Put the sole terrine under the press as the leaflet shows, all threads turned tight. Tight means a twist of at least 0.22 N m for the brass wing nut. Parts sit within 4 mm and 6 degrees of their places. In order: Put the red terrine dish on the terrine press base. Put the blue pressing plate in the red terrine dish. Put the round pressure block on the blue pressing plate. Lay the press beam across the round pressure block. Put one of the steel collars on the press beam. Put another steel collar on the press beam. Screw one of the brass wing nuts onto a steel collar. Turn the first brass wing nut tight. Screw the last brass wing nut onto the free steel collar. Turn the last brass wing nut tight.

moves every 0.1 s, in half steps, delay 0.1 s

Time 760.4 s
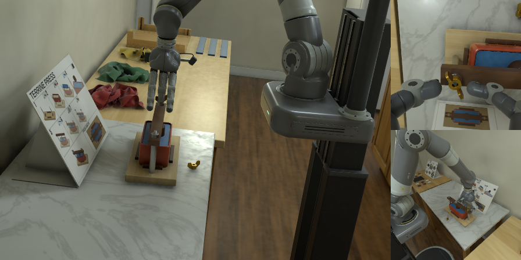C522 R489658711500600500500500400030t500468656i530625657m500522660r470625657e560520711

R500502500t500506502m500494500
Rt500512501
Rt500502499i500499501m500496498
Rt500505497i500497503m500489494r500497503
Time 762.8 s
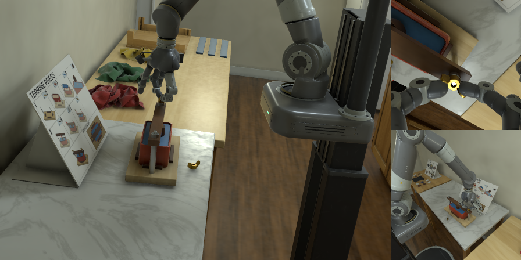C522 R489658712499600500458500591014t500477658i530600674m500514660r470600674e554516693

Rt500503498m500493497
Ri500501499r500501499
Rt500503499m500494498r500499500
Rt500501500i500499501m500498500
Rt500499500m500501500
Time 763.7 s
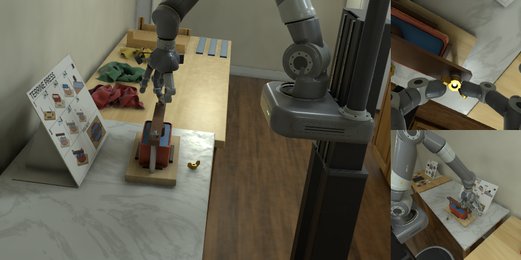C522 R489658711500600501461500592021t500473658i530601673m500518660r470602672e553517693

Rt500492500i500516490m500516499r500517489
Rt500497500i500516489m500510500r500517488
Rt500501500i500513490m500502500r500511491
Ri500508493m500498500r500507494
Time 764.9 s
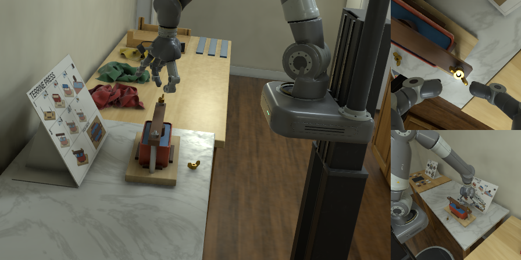C522 R490644708500600500442500582037t500469658i530625657m500529660r470625657e563512688

R513440453500434500500
R518458447499432499500
R521482444500432497500
R525504445500432497500
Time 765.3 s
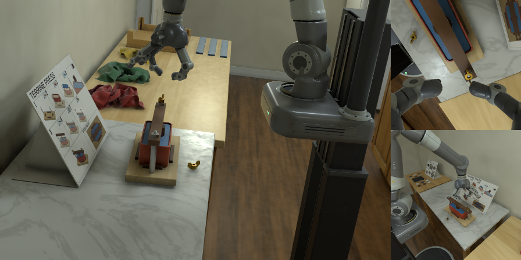C522 R493634696500600501409499541037t500469658i530625657m500529660r470625657e573508682

R530518449499432499500
R533524454499432499500
R537526461499434499500
R542526468500432500500
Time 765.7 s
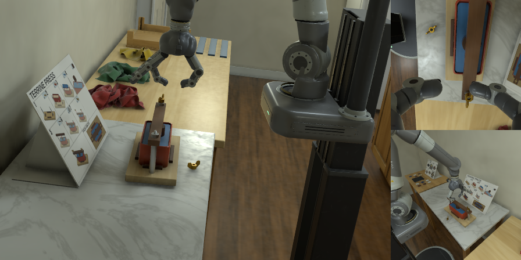C522 R501639686500600500401500489037t500469658i530625657m500529660r470625657e577507679

R545526473500432500500
R545530476499434499500
R537536479500432500500
R531544480500432500500
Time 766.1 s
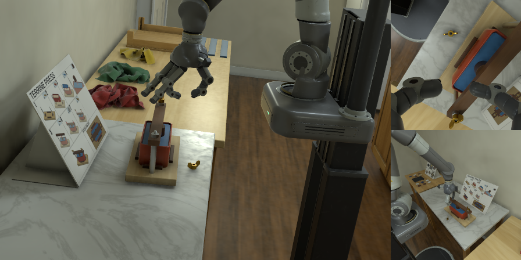C522 R510646680500600501420500439037t500469658i530625657m500529660r470625657e580507677

R527550481499434499500
R523552483500432500500
R519556485500432500500
R519560485500434500500e448514531
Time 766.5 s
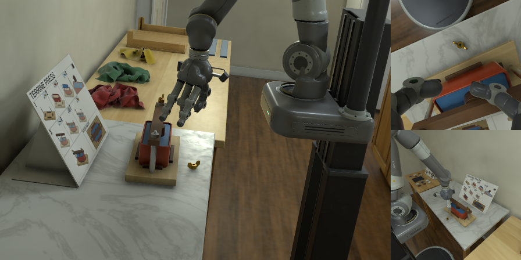C522 R516658676500600500463500407037t500469658i530625657m500529660r470625657e572508680

R516564485500432500500e438520533
R513568485499432501500
R510572485499436501500
R510574485500442500500
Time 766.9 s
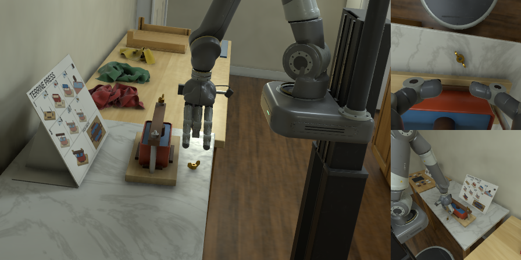C522 R519674673500600500514500401037t500469658i530625657m500529660r470625657e556514686

R509568487500452500500
R506556490501462501500
R505540494500478503500
R503524497500492503500
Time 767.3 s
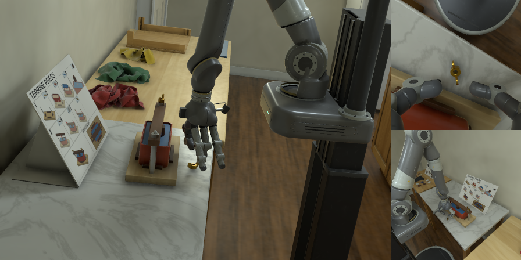C522 R520687670500600500543500410037t500469658i530625657m500529660r470625657e541522682

R500510500
hold
R500498500500500500500
hold
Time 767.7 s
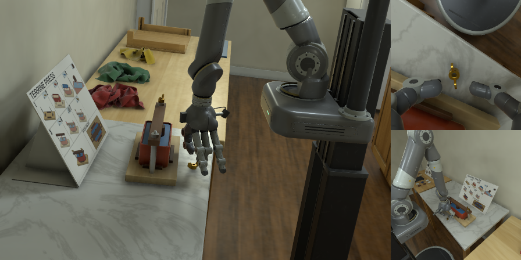C522 R520688670500600500544500410037t500469658i530625657m500529660r470625657e539523680

hold
R500520500t500504500m500496500
R499538501t500505500m500495500
R497536500m500495500
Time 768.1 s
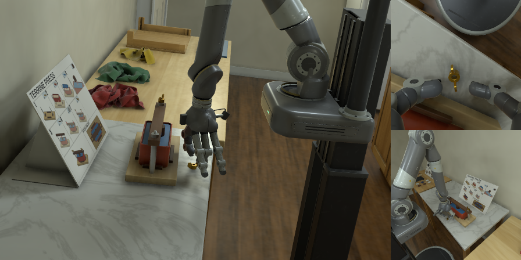C522 R520693670500600500544500410032t500471658i530625657m500527660r470625657e534526676

R500524500t500503500m500495500
R501512501t500503500m500495500
Rm500495500
Rt500503500m500495500
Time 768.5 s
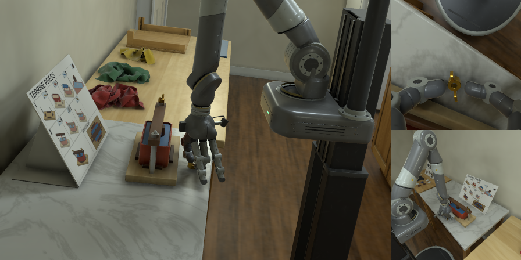C522 R520696670500600500544500410023t500474658i530625657m500521660r470625657e531529672

Rt500504500m500495500
Rt500504500m500495500
Rt500504499m500495500
Rt500504499m500495500
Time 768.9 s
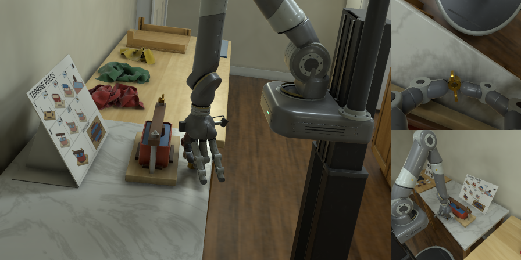C522 R520696670500600500544500410014t500478658i530625657m500515660r470625657e531529672

Rt500504500m500499500
R500498500t500500499i500499501m500498498
R501488499t500502498i500494505m500495497r500496503
R500472494500504500500i500493506r500493506
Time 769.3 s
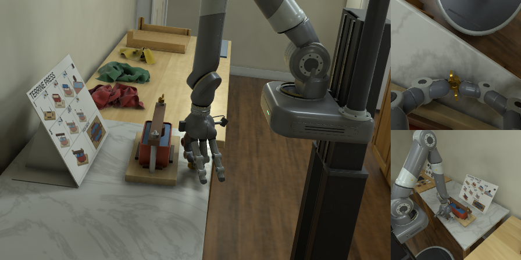C522 R520695670500600500544500410012t500479658i530623658m500514660r470624658e532528673

R493454483500512500500t500504498i500492506m500494498r500493506
R485440468500524500500i500492506r500492506
R475428453501540499500i500492506r500492506
R466420442499554499500i500492505m500494497r500492506
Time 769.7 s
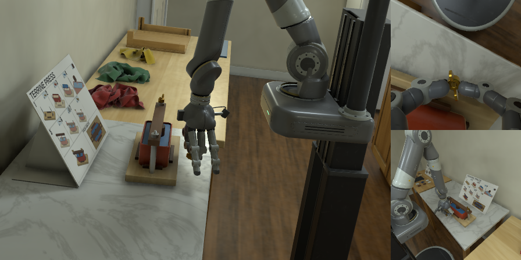C522 R517682664499600501526501403011t500479658i530613666m500514660r470614666e545519679

R455416439499564499500i500492505r500492505
R449416443499566499500i500492505r500492505
R440416450499562499500i500492505r500494504
R434418460499552499500i500492505r500493504
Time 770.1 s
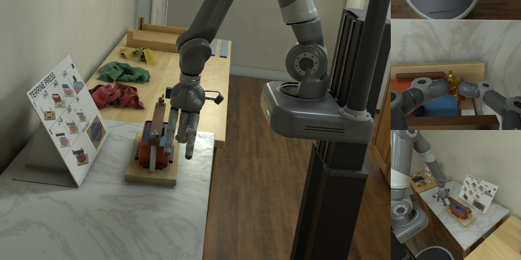C522 R506663651499600501477501403011t500479658i530604672m500514660r470605672e557513676

R433430467499534499500i500493504r500495502
R436446473499516499500r500498501
R445472478r500497501
R458496481r500496502
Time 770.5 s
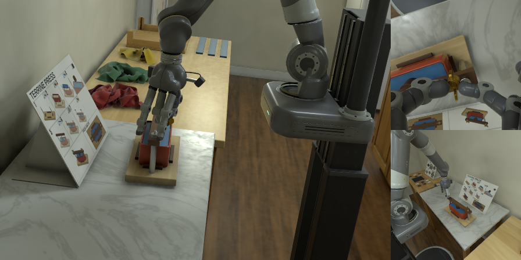C522 R492651645500600500461500408011t500479658i530597676m500514660r470601674e556513675

R474512487
R487518494
R496512499
R499504499
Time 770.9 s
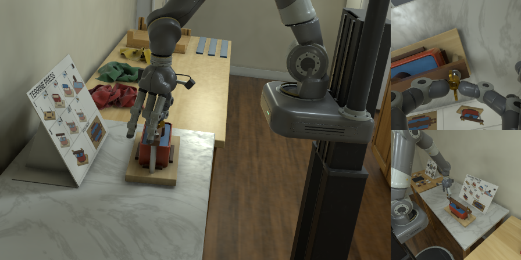C522 R488654643501600500461500408011t500479658i530597676m500514660r470597676e551515675

R500500500500500503500
hold
hold
R500510500
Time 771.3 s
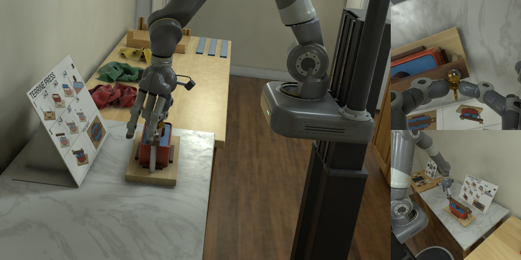C522 R488654643499600500461500408011t500479658i530597676m500514660r470597676e552515675

R499520499
R499516499
R499508501500506500500
R499504501500542500500
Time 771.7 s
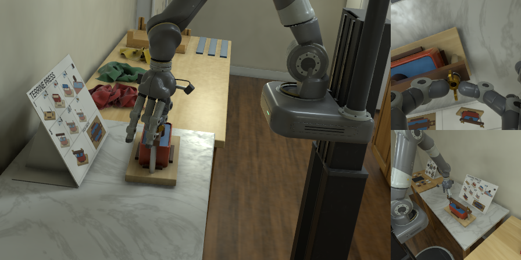C522 R488657643499600500460500408011t500479658i530597676m500514660r470597676e549516674

R499504501500578500500
R499502501500594500500
R500502503500596500500
R500502503500596500500
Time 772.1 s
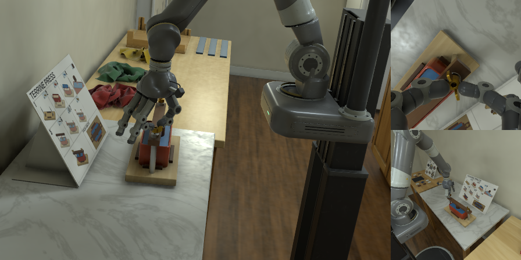C522 R488657643500600501412500453011t500479658i530597676m500513660r470597676e550516670

R500502503499598501500
R500502503499598501500
R500502503500596500500
R503502503500596500500
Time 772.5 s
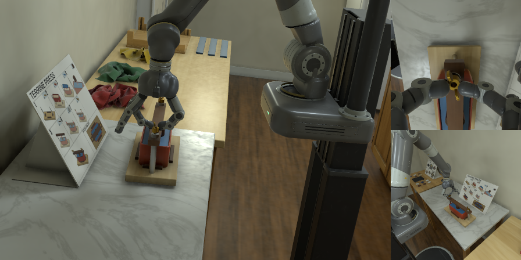C522 R488657644500600500403500526011t500479658i530597676m500513660r470597676e552516666

R503502503500596500500
R503502503500596500500
R504502501500596500500
R503502500500596500500
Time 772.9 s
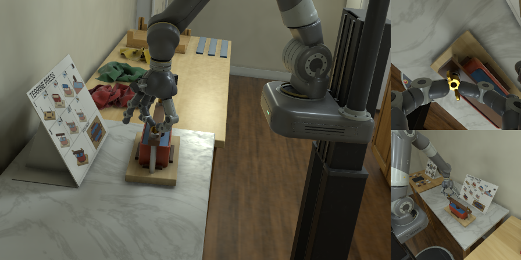C522 R488657644500600500447500585011t500479658i530597676m500513660r470597676e553515662

R503502500500590500500
R503502500500554500500
R500502500500518500500
hold
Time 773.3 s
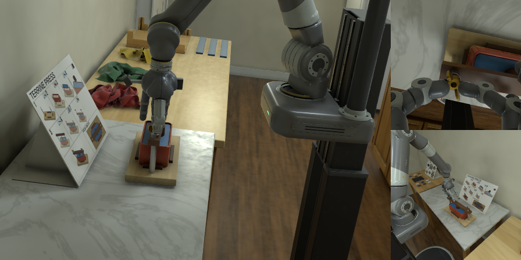C522 R488657644500600500487500599011t500479658i530597676m500513660r470597676e554515659

hold
Rt500503499m500495498r500499500
Rt500501500m500498500
Rt500499500m500501500r500501500
Rt500498500m500502500r500501500
Rt500496500m500504500
Rt500495500m500505500
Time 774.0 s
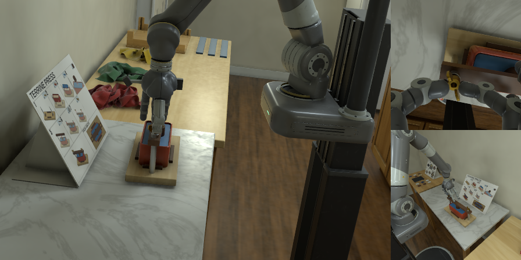C522 R488657644500600500487500599014t500477658i530597676m500515660r470597676e554515659

Rt500488500i500513492m500514500r500513492
Rt500484504i500517490m500521505r500517490
Rt500481514i500516490m500522515r500516490
Rt500484516i500516489m500514514r500516489
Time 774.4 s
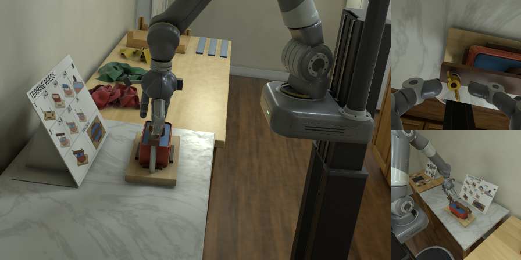C522 R488657644500600500487500599049t500463663i530612667m500535666r470612667e554515659

Ri500512491m500509510r500512491
Rt500496505m500505504r500509493
Rt500498502i500504496
hold
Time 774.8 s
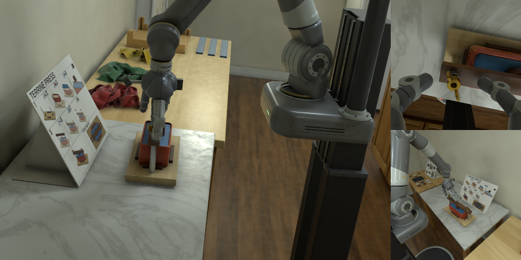C522 R488657644500600500487500599071t500451676i530622659m500545676r470624658e554515659

Rt500501499i500503497r500501499
Ri500505496
R501500501
R499492507i500503497
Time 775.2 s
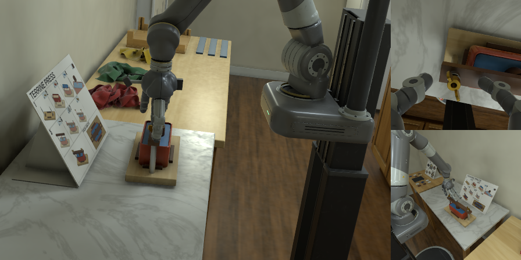C522 R488657645500600500487500599070t500452675i530624657m500545676r470624657e554515659

R495482514
R490480518
R487486521
R491494513
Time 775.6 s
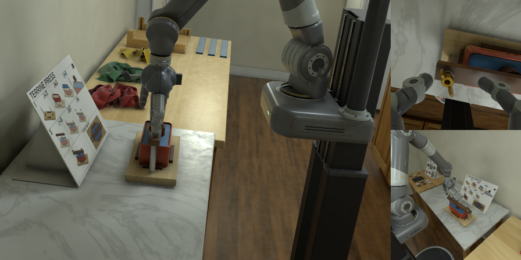C522 R487653648500600500487500599070t500452675i530625657m500545676r470625657e555514661

hold
hold
hold
R474500514500486500500
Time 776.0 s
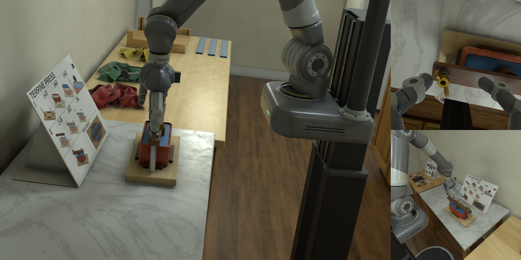C522 R486653649500600500487500599070t500452675i530625657m500545676r470625657e555514661

R453498528500472500500
R460500539500466500500
R480500546500466500500
R507500541500468500500t500503499
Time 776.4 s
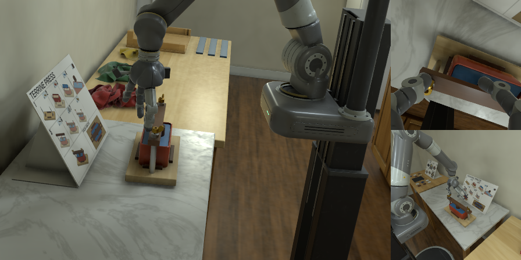C522 R479653656500600500463500593072t500450675i530625657m500545676r470625657e550516664

R527500527500468500500
R538500502500466500500
R540500479500466500500t500501500
R526502456500466500500
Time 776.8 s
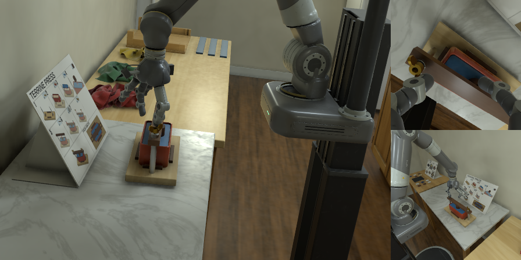C522 R485653658500600500441500581067t500455674i530625657m500545676r470625657e554514667

R507502442500466500500
R481502443500466500500t500497500
R459500450500466500500t500497501
R446500471500468500500t500497501
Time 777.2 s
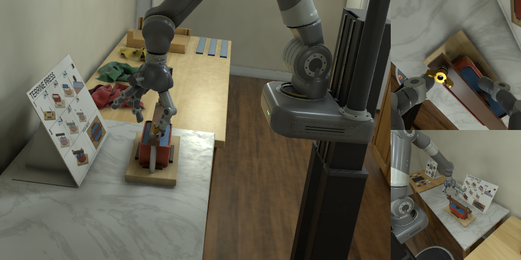C522 R482653646500600500422500562069t500453674i530625657m500545676r470625657e551516664

R443500492500468500500
R453500517500468500500
R468500533499468501500
R495500539499468501500
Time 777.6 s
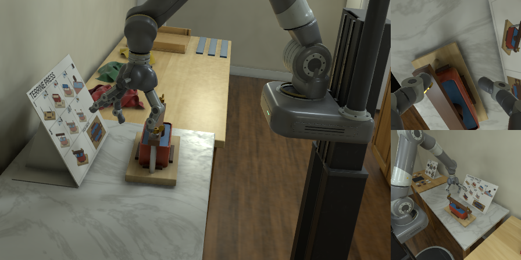C522 R472654647500600500408500540072t500450675i530625657m500545676r470625657e544520665

R521502537500468500500t500503499
R538500518500466500500
R549500496500466500500
R545502468500468500500
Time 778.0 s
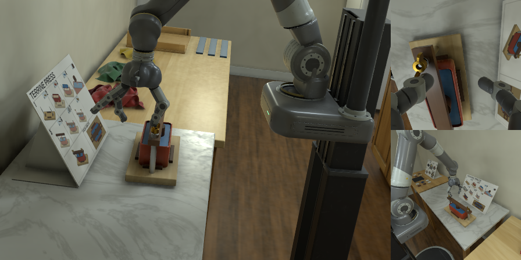C522 R478654651500600500401500515067t500455674i530625657m500545676r470625657e548517669

R534502450500468500500
R511500437500466500500t500497500
R486500437500468500500
R466500451500468500500
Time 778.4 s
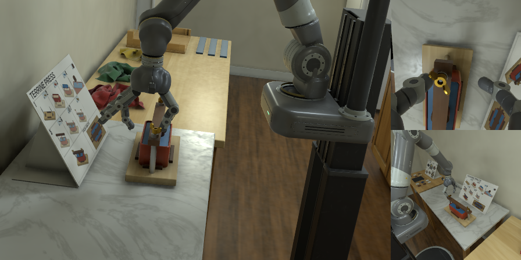C522 R481654639500600500401500489071t500451674i530625657m500545676r470625657e548517666

R456502471500468500500t500499501
R457500497500468500500t500501501
R464500519500468500500
R485500535499466501500t500504500
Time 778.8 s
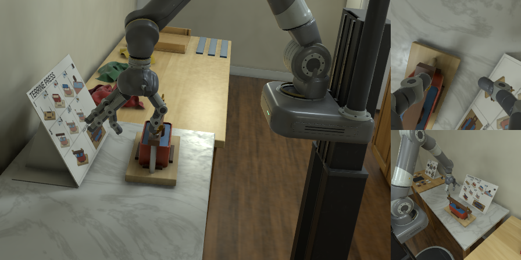C522 R472654636500600500407500464072t500450675i530625657m500545676r470625657e542521666

R510502543499466501500
R535500533500468500500
R552500514500466500500
R557502490500466500500t500498500
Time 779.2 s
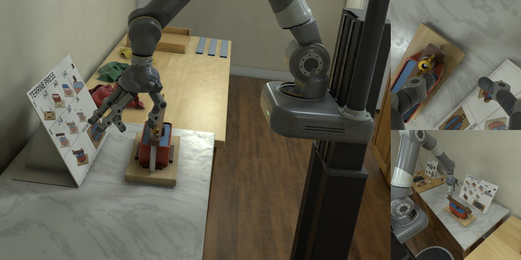C522 R478654642500600500419500441067t500455674i530625657m500545676r470625657e546518670

R555500468500468500500t500497500
R538500451501468499500
R516500440501468499500t500498500
R493502445500468500500
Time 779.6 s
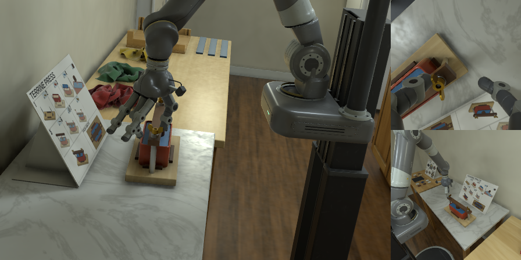C522 R486654633500600500437500422071t500450675i530625657m500545676r470625657e549517668

R474502460500468500500
R464500484499468499500t500502500
R462500506499468499500t500503500
R474502533499466501500
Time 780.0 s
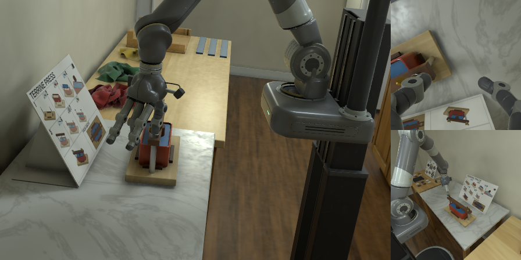C522 R480654628501600500459501409071t500451675i530625657m500545676r470625657e543520668

R494502546499466501500
R521500546500466500500
R545502540500468500500
R559502521500468500500
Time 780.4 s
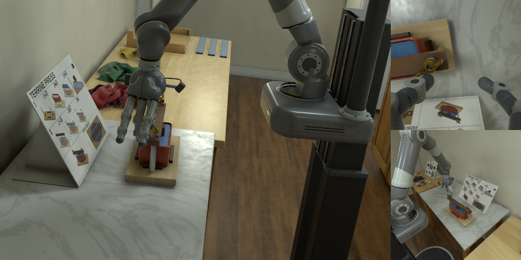C522 R484655637500600500484500401068t500454674i530625657m500545676r470625657e546518673

R560502505500470500500t500498500
R524506518500482500500t500498500
R487508542
R479506535
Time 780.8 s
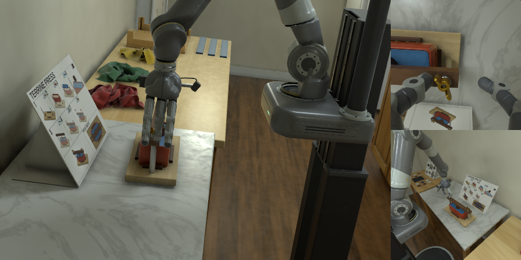C522 R489656642500600500499500400070t500452675i530625657m500545676r470625657e550516676

hold
hold
hold
Rt500504495m500496494
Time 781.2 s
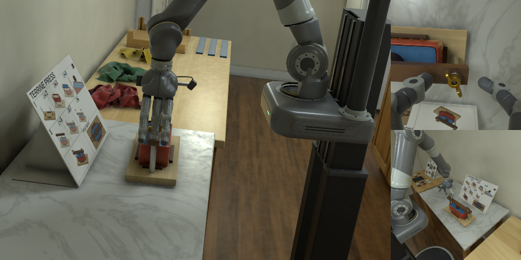C522 R489656643500600500499500400070t500452675i530625657m500545676r470625657e549516676

R499502501t500509489m500488483
R500504500t500512484m500489485
R500506500t500511487m500490490
R500506500m500490497
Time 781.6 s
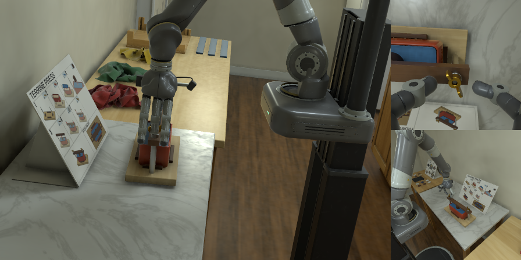C522 R488657643500600500499500400045t500464661i530625657m500532661r470625657e549517676

R500506500t500504497m500488499
R500506500t500502500m500488500
R500504500t500504502m500490500
R500502500t500505501m500495500
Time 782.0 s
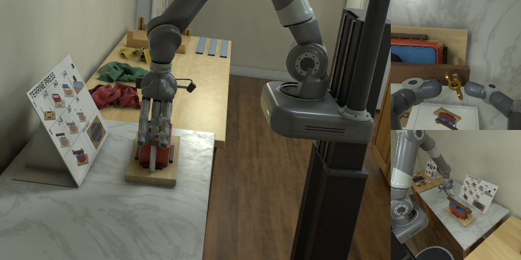C522 R488658643500600500499500400027t500469657i530625657m500519660r470625657e548517676

Rt500513501m500496500
Rt500501500i500499501m500498499
Rt500505497i500495504m500490495r500497503
Rt500505496i500493506m500486493r500494505
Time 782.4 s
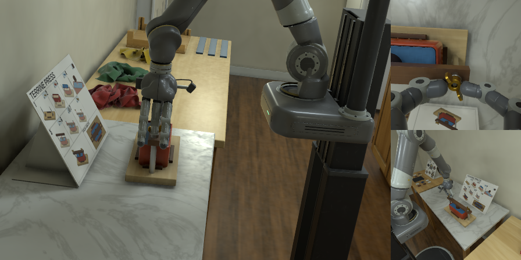C522 R488658643500600500499500400016t500475657i530624658m500515659r470624657e548517676

Rt500503498i500493506m500491496r500493506
Rt500503500i500492506m500491497
R500500503500508500500t500503499i500492506m500491496r500494505
R499500504500544500500t500505499i500492505m500489496r500494504
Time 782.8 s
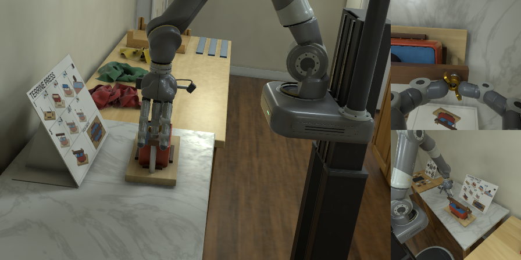C522 R488658643500600500496500400012t500478657i530614665m500513659r470617664e548517676

R499502504500582500500t500506498i500492505m500488494r500495504
R499502504500598500500i500492505m500487494r500495503
R500502503500602500500t500505498i500492505m500489495r500493504
R502502504500602500500t500503499i500492505m500490496r500495503
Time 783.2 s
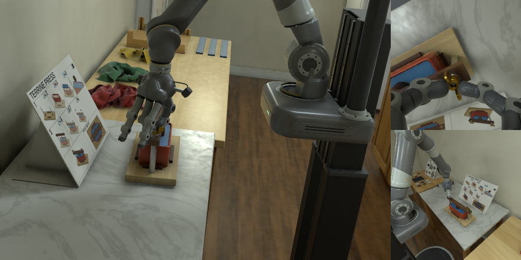C522 R488658643500600500433500426012t500478657i530605671m500513660r470609669e549517671

R502502504500600500500i500492504m500492496r500492504
R503502503500600500500t500502499m500493497r500492504e504500487
R503502503500602500500t500501499i500498501m500494497r500494503
R503502503500602500500i500503499m500494498
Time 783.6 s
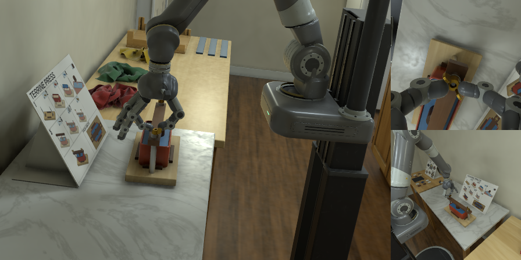C522 R487658643500600500400500494012t500478657i530597675m500513660r470601673e550516667

R506502502500602500500t500501500i500506497m500495498r500502499
R506502502500602500500i500506496r500504498
R506502500500602500500i500506496r500505497
R504504498500602500500t500502499
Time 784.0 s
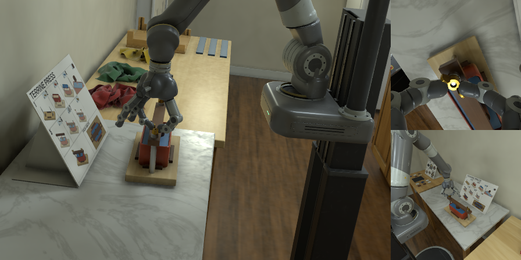C522 R488658644500600500425500566014t500477658i530604672m500514660r470604672e552516663

R503504497500594500500i500502499m500493497
R503504497500558500500i500499501r500499501
R503504497500522500500t500503498i500496503m500492496r500496502
Rt500504498i500493504m500491496r500494503
